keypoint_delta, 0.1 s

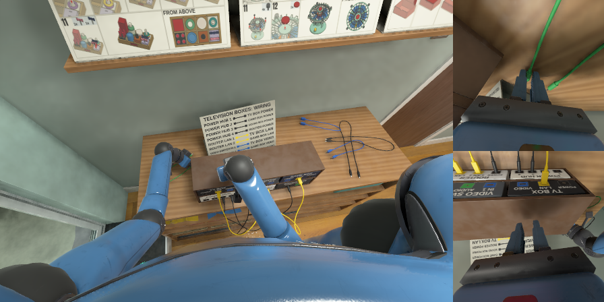R 4 646 304, -14 91 38, -94 0 -34, 21. L -176 854 451, 39 90 21, -70 14 70, 14. Base. Camera 873, 0 85 53, 100 0 0

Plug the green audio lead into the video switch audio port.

R500500500 L500500500510498491491502510 B500500500
